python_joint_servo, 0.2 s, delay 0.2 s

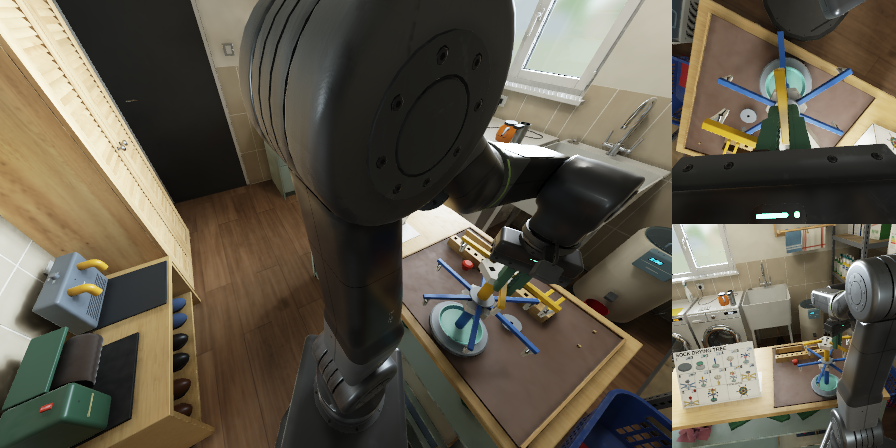R joints 51 4 101 0 75 153, 209 -283 311, 0 0 -100, 41 91 0, 9. Torso joints 525. Base. Camera -88 10 712, 73 10 -68, 13 -99 0
arm.servo_j([0.883, 0.065, 1.770, 0.003, 1.303, 2.678])
arm.gripper.move(0.009)
torso.move(0.525)
base.move(0.000, 0.000, 0.000)

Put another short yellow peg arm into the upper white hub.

arm.servo_j([0.882, 0.066, 1.768, 0.004, 1.306, 2.679])
arm.gripper.move(0.021)
